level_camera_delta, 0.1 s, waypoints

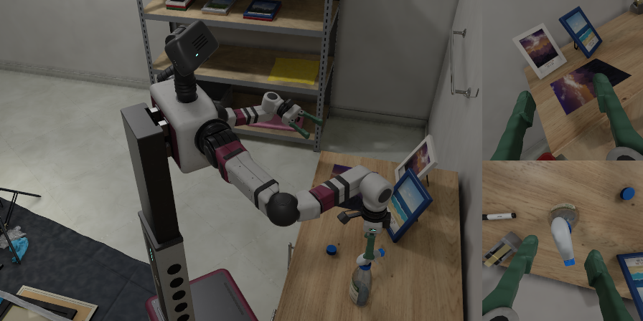R 329 1131 955, 3 100 -3, 23 2 97, 64. L 244 1213 1621, 77 22 -60, -63 9 -77, 78. Camera 2242, -2 65 76, 100 3 0

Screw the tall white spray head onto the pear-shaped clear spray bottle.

done
